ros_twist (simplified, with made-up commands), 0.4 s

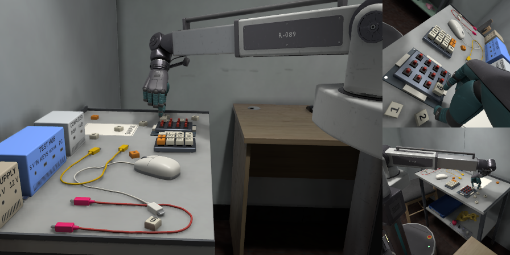R 383 -556 55, -3 -7 -100, 40 91 -8, 17, tips 15 22 122, 16 72 123, 6 36 87, -9 31 78, -19 32 71. Base. Camera 622 562 350, -28 -91 -29, -96 29 2

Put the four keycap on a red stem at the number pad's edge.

twist: {linear: {x: 0.199, y: 0.017, z: 0.013}, angular: {x: 0.11, y: -0.05, z: -0.45}}
gripper: {position: 0.019}
thumb: {thumb_x: 0.000, thumb_y: 0.000, thumb_z: 0.000}
index: {index_x: -0.002, index_y: -0.004, index_z: 0.001}
middle: {middle_x: 0.000, middle_y: 0.000, middle_z: 0.000}
ring: {ring_x: 0.000, ring_y: 0.000, ring_z: 0.000}
little: {little_x: 0.000, little_y: 0.000, little_z: 0.000}
cmd_vel: {linear: {x: 0.000, y: 0.000}, angular: {z: 0.000}}
